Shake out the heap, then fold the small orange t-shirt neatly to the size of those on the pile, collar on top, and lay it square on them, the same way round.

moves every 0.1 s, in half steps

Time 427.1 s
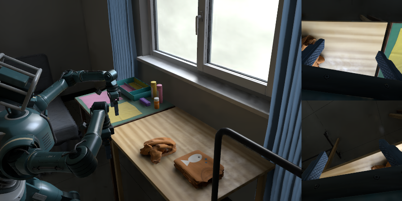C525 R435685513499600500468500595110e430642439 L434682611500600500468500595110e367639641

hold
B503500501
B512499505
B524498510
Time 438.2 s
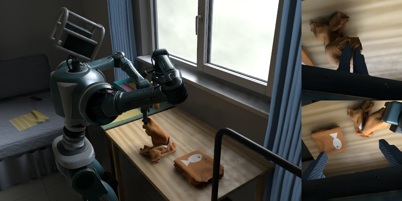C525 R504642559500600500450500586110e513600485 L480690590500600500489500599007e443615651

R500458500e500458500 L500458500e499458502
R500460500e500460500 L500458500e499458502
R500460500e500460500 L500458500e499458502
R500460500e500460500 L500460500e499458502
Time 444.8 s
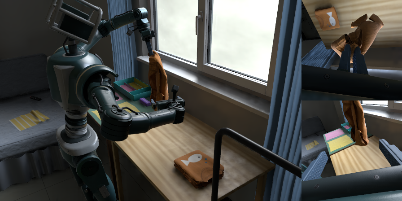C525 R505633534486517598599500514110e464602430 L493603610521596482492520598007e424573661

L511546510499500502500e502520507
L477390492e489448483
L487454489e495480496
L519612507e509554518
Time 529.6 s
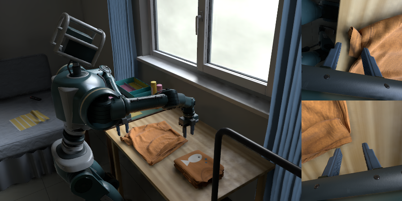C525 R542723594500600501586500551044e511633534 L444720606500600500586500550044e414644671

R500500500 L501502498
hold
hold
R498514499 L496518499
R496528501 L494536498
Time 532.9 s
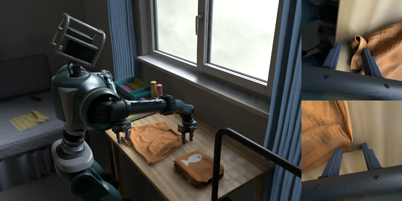C525 R540735594500600500586500550043e508642538 L443733606500600500586500550042e415651669

R500502500500498500460 L500500500500500500460
R500502500500498500460 L500500500500500500462
hold
hold
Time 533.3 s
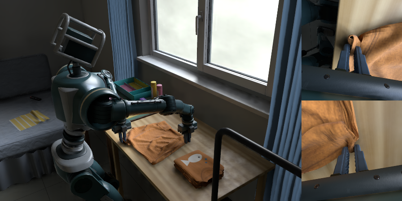C525 R540735594500600500586500551008e508642538 L443733606500600500586500550007e415651669

hold
hold
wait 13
R504494495 L496494499499500504500
R506486489 L492488497495500507500
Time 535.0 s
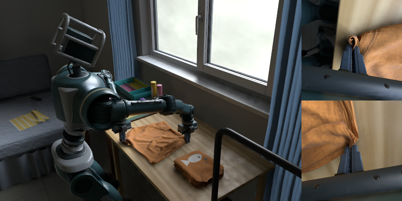C525 R540734594500600500586500551003e508642537 L443733605499600500586501550003e415651669

R509482486501502498500 L491486497495500509500
R509482486 L491486497495500509500
R509486486 L489488496495500509500
R507488486 L489490496495500509500
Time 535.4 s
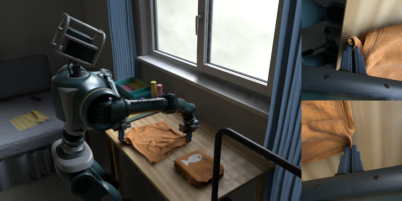C525 R542731591500600500586499550003e511638534 L441730605493600496586508550003e414649670

R507492486 L489494496495500509500
R509494486 L491496497495500509500
R509498486 L491498497497500508500
R510500484498500499500 L488500498497500508500
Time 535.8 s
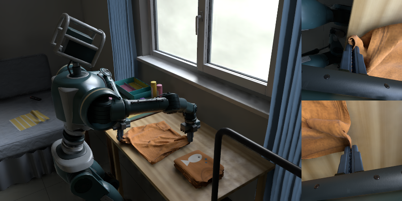C525 R544730588500600500586499550003e512637531 L439729604487599493585515550003e414648670

R508500484 L489500496495500507500
R507500486 L489500496495500507500
R509502486 L489502496495500507500
R508504484 L487504495495500507500
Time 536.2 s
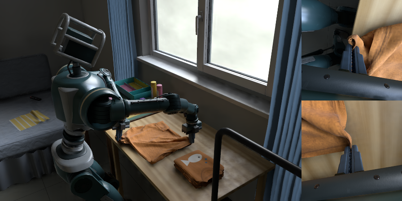C525 R546730585501600500586500550003e513636529 L436729603483598490585520549003e413649670

R509504482 L487504495495500507500
R508504484 L487506495497500508500
R508508484 L489508496497500508500
R508510484 L489508496498500506500
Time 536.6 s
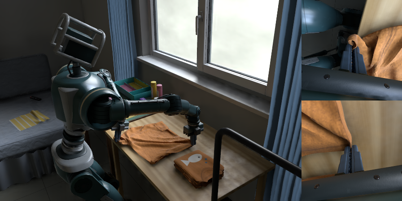C525 R547731581501600500586500550003e514637526 L434730602478597487583526549003e413650670

R506506489 L492504497497500503500
hold
hold
hold
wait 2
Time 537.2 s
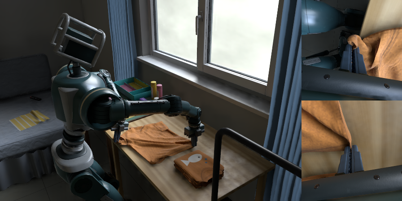C525 R548732580501600500586500550003e514637526 L433731602476596486583528549003e412650670

L499502497502492505500
R500502500 L498502493504486508500
L498500489503482510500
R499504502 L498500489501482509500
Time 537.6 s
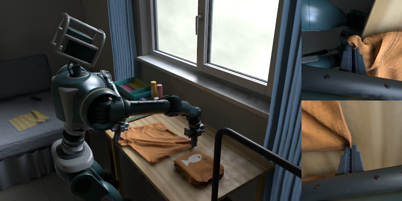C525 R548732580501600500586500550003e514637526 L432731600473595485577530556003e413651669

L500500489503482510500
L500500489503482510500
R500502500 L498500487503480510500
L498500489503480510500
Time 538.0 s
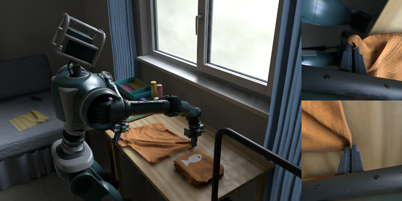C525 R548732580501600500586500550003e514638526 L432731598469594483567534566003e415653668

R500502500 L498500489503482510500
R500502500502500501500 L500502489502482507500
R500504500 L500502489502482507500
L500500489501482509500e508500496
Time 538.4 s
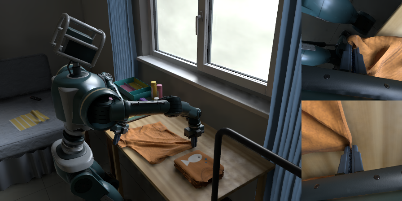C525 R548733580500600500586500550003e514638526 L432731596466592481555536575003e416655667

L500500494502488507500e508498496
L501500498
hold
hold
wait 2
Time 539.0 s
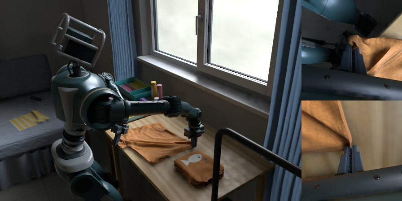C525 R548733580500600500586500550003e514638526 L432731595465591480550537578003e417655666

R503500503499500502537
R507498505
R509496505
R509494503
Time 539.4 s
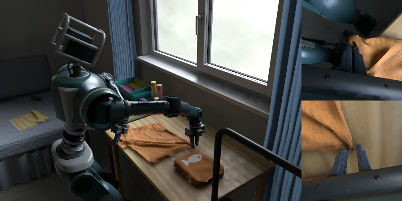C525 R549733581499600500586500550025e513639527 L432731595465591480550537578003e417655667

R511484506
R513472507
R510456508
R505444504
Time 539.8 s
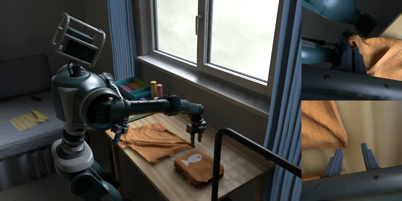C525 R551727582499600500586500551040e513637528 L432731595465591480550537578003e417654666

R494428498
R480422491
R462428482
R449442476
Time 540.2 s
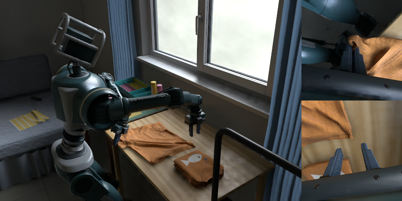C525 R547712581500600500586500550040e516625520 L432731595465591480550537578003e417654666

R440466471
R433490468e505474451
R422502462e503480450
R413504457e501480449
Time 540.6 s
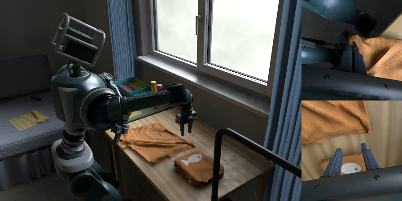C525 R533708574500600500586500550040e517617510 L432731595465591480550537578003e417655667

R405504450e501494443
R402506448e500502445
R403508451e498500457
R406506454e498512457
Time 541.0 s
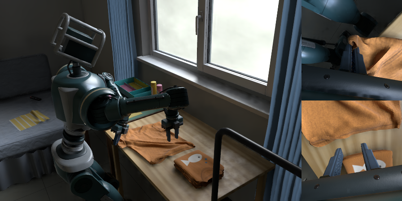C525 R513709563500600501586500550040e517616498 L432731595465591480550537578003e417654667

R415508459e499520468
R423510465
R435512473
R442516478
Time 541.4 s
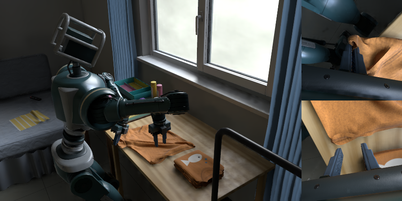C525 R497710556500600500586500550040e517618493 L432731595465591480550537578003e417655667

R448524479
R454528481e502528507
R459532485e502544501
R466532488e501540503
